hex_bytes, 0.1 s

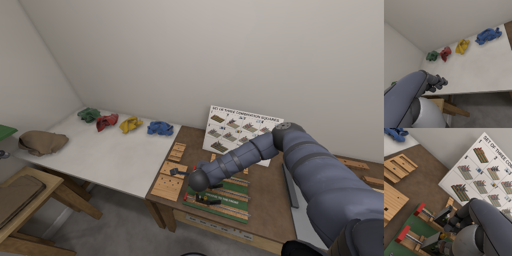R 47 632 343, 5 100 7, 27 -8 96, 7, tips 15 32 125, 15 63 126, 7 44 68, -10 42 60, -21 40 55. L -436 267 141, 0 100 0, 24 0 -97, 96, tips 15 12 123, 21 -106 124, 4 -106 125, -13 -107 122, -28 -104 102. Base. Camera 746, 0 68 74, 100 0 0

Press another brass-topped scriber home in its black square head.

800800800800800800E5C800800800800800800800800800800800800800800800800800800800800800000800800800800800800800800800800800800800800800800800800
